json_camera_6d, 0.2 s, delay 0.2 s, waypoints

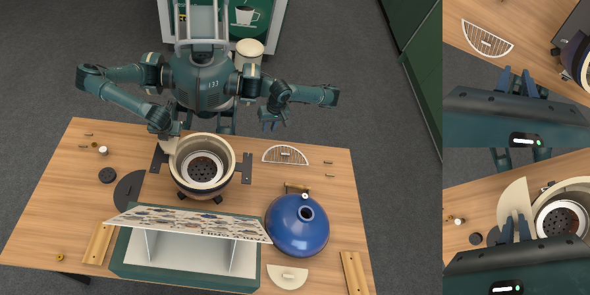R -199 -51 1066, -2 21 98, 99 12 -1, 11. L 190 -75 1120, -6 57 82, -99 10 -14, 24. Base. Camera 1879, 5 -55 -83
{"right": {"position": [-0.199, -0.051, 1.066], "rotation": [0.119, -0.971, 0.208, 0.993, 0.120, -0.008], "gripper": 0.011}, "left": {"position": [0.190, -0.075, 1.120], "rotation": [0.157, 0.819, -0.553, -0.986, 0.096, -0.138], "gripper": 0.024}, "base": [0.000, 0.000, 0.000]}

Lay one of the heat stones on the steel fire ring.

{"right": {"position": [-0.133, 0.003, 1.049], "rotation": [0.130, -0.967, 0.217, 0.992, 0.128, -0.025], "gripper": 0.000}, "left": {"position": [0.191, -0.074, 1.120], "rotation": [0.158, 0.819, -0.552, -0.985, 0.095, -0.141], "gripper": 0.024}, "base": [0.000, 0.000, 0.000]}
